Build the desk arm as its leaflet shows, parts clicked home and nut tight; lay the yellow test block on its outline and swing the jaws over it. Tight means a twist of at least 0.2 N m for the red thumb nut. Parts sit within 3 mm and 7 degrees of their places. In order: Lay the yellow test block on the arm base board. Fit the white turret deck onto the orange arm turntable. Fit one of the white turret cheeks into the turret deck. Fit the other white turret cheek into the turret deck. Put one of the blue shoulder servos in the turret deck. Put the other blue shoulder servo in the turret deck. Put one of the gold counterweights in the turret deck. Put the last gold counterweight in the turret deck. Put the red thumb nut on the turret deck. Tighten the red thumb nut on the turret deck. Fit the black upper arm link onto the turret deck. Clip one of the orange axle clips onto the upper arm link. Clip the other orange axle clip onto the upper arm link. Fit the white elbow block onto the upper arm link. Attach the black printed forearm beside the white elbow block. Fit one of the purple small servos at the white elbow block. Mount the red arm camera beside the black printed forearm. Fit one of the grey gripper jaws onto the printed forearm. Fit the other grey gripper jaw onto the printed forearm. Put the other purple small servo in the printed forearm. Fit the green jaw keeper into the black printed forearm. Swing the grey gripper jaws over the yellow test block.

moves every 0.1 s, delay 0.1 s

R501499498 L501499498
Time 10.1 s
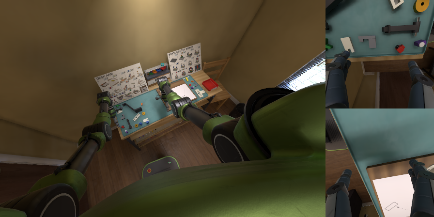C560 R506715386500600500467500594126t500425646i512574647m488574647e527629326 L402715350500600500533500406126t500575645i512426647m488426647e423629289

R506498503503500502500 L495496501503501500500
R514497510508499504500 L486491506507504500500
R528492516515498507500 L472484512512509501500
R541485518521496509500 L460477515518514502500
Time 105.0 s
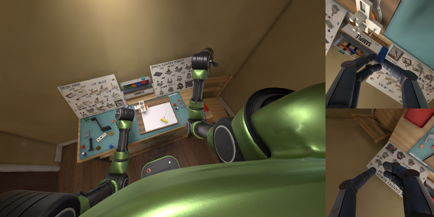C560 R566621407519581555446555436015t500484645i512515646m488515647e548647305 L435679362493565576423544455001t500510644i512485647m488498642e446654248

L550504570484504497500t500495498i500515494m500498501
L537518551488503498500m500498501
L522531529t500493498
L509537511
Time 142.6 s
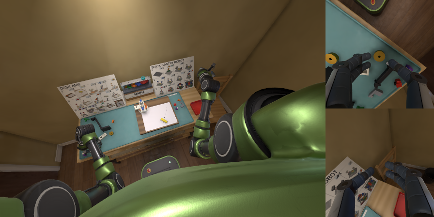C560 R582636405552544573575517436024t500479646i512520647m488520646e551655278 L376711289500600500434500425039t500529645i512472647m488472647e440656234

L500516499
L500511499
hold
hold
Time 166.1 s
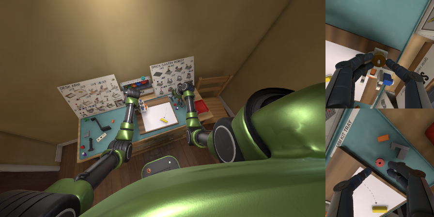C560 R529707387500600500590500456037t500473646i512526647m488526647e548651292 L443696372500600497447503585027t500523645i512477646m488479646e447644272

L494464497501498500500i500498500
L479457492504496500500
R500499499 L461453486507493500500
L443450480510490500500
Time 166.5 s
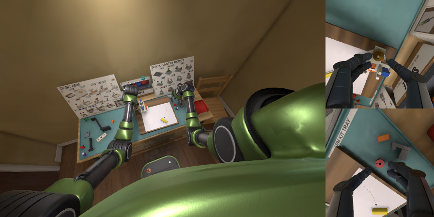C560 R529708387500600500590500456037t500473646i512526647m488526647e547651292 L440685371500600499445501584036t500527645i512474646m488474646e446645271

L432448475513487500500
L426447472515486501500
L425446471517484502500
L424446471518483503500
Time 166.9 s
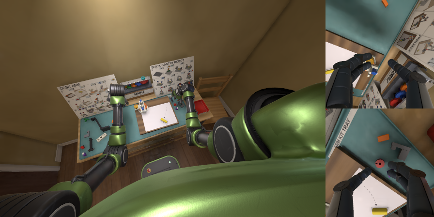C560 R529708387500600500590500456037t500473646i512526647m488526647e548651292 L420669365499599513435490575036t500527645i512474646m488474646e440649263

L424446471519482504500
L425446471519481505500
L425446472519481506500
L425447472518481508500
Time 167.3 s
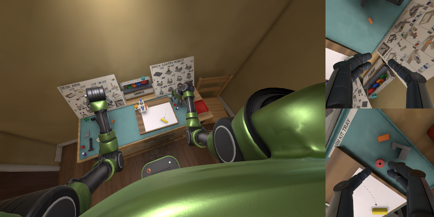C560 R529708387500600500590500456037t500473646i512526647m488526647e548651292 L400655358493595530424476560036t500527645i512474646m488474646e436650259

L425447472517482508500
L425447472516482509500
L425446472516483509500
L426447472514484509500
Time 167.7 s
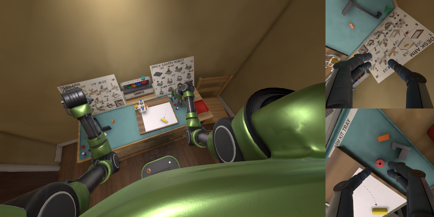C560 R529708387500600500590500456037t500473646i512526647m488526647e548651292 L373636349477586545416459535036t500527645i512474646m488474646e429650257

L429449473513486508500
L439456477510489507500
L453466482507492506500
L470478488504495504500
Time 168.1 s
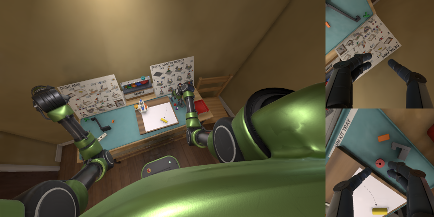C560 R529708387500600500590500456037t500473646i512526647m488526647e548651292 L354623343465578552416449519036t500527645i512474646m488474646e423648259

hold
hold
hold
hold
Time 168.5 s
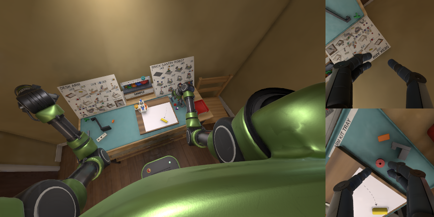C560 R530708387500600500590500456037t500473646i512526647m488526647e548651292 L346617340460575553417446513036t500527645i512474646m488474646e420646260

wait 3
L501499499
R501500500 L502499499
hold
hold
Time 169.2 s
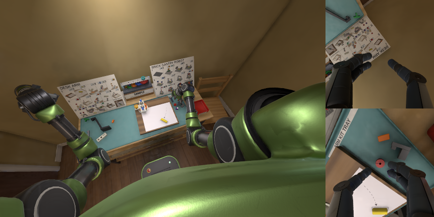C560 R530708387500600500590500456037t500473646i512526647m488526647e548651292 L346617340460575553417446513036t500527645i512474646m488474646e420646260

hold
hold
R500504499500499501500t500502500i500498500m500498500
R500510499500498501500
R500516500
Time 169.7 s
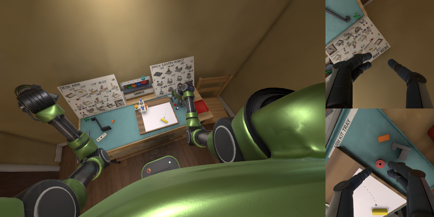C560 R530709387500600500590500457034t500474646i512525647m488525647e548651293 L346617340460575553417446513036t500527645i512474646m488474646e420647260

R500520500500498500500
R501520500
R501517499500499500500
R501511498
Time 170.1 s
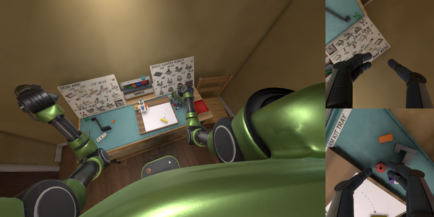C560 R530715387500600500591500458033t500474646i512524647m488524647e548651294 L346617340460575553417446513036t500527645i512474646m488474646e420647260

hold
hold
R500500499
Rt500505500i500495500m500496500
Ri500494500m500495500
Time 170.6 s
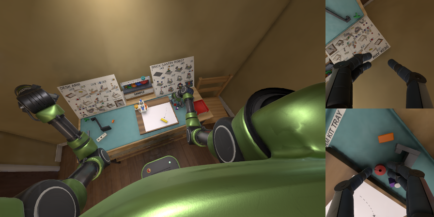C560 R530717387500600500591500458033t500475646i512524647m488524647e548651294 L346617340460575553417446513036t500527645i512474646m488474646e420647260

Rt500506500i500494500m500495500
Rt500506500i500494500m500495500
Rt500502500i500498500m500498500
Rt500505498i500495498m500496499
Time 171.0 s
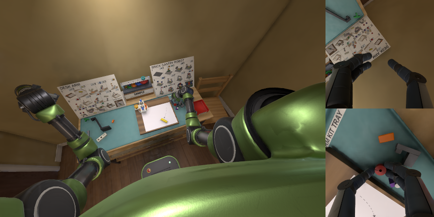C560 R530717387500600500591500458020t500481646i512518647m488519647e548651294 L346617340460575553417446513036t500527645i512474646m488474646e420647260

Rt500511495i500491496m500492497
Rt500515493i500487495m500488495
hold
Ri500487495m500488496
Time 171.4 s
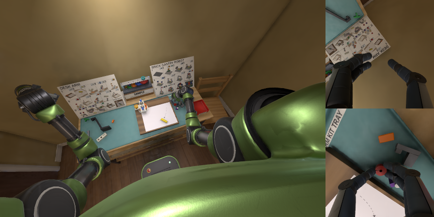C560 R530717387500600500591500458016t500484644i512517646m488517646e548651294 L346617340460575553417446513036t500527645i512474646m488474646e420647260

Rt500513495
hold
hold
R500490499
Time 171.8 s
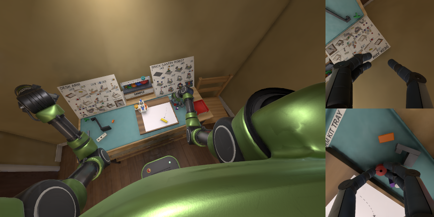C560 R530717387500600500591500458016t500484644i512517646m488517646e548651294 L346617340460575553417446513036t500527645i512474646m488474646e420647260

R500481499501498499500
R497474498505493497500
R494473497509486493500
R490472495514479489500
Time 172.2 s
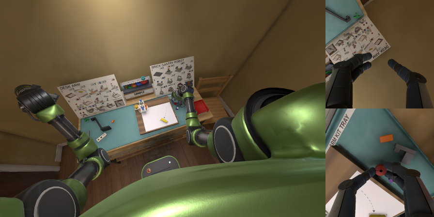C560 R529711387501600502592500462016t500484644i512517646m488517646e548651293 L346617340460575553417446513036t500527645i512474646m488474646e420647260

R486470495519472486500
R483468493523466483500
R481467493525461481500
R479468492527457480500
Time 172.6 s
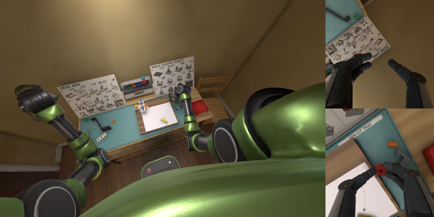C560 R525701386513595529599488494016t500484644i512517646m488517646e546654284 L346617340460575552417446513036t500527645i512474646m488474646e420647260

R478470492527455479500
R476474491527453479500
R475478491527453479500
R474482491526452479500
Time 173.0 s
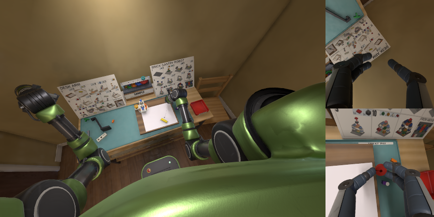C560 R517692385511579561586462534016t500484644i512517646m488517646e547655274 L346617340460575553417446513036t500527645i512474646m488474646e420647260

R473485492526452479500
R473487492525451479500
R473490492525451479500
R473492493524451479500
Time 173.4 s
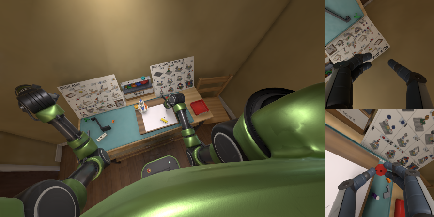C560 R508688383489559580550433555016t500484644i512517646m488517646e548656266 L346617340460575553417446513036t500527645i512474646m488474646e420646260

R473494493524451479500
R473495494523451478500
R473497494523450478500
R474497495523450478500
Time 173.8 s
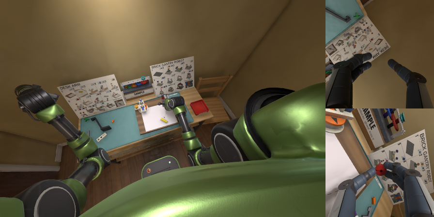C560 R499686382458544579503413550016t500484644i512517646m488517646e549656264 L346617340460575553417446513036t500527645i512474646m488474646e420646260

R474497495522450477500
R474497495521451477500
R473497495521451476500
R472497496520450476500
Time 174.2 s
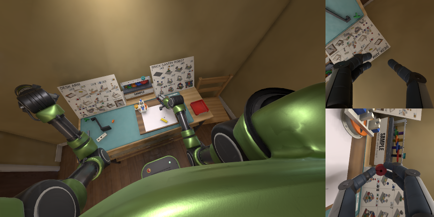C560 R491685381434541563466409524016t500484644i512517646m488517646e548656267 L346617340460575553417446513036t500527645i512474646m488474646e420646260

R471496496520450476500
R471495496520450475500
R471495496520451475500
R470495496519451474500
